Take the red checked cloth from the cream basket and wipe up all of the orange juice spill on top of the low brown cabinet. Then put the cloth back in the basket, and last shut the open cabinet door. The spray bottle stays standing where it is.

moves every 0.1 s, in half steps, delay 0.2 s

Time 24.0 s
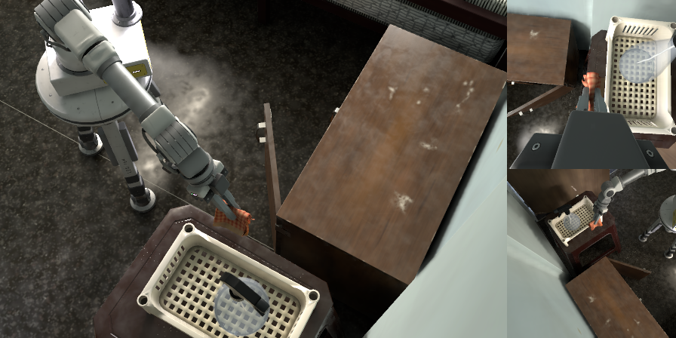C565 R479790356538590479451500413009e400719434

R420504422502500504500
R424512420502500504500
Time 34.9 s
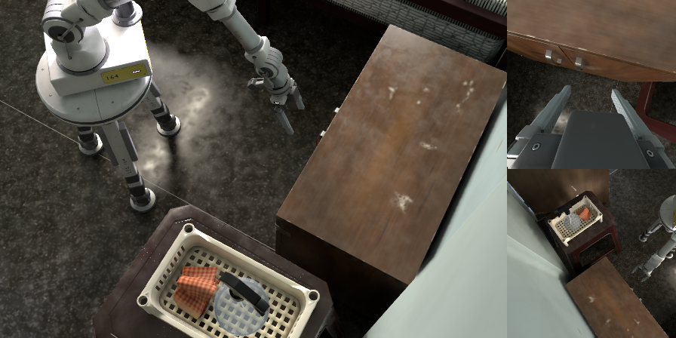C565 R522863461532594487463500407080e450737484

done
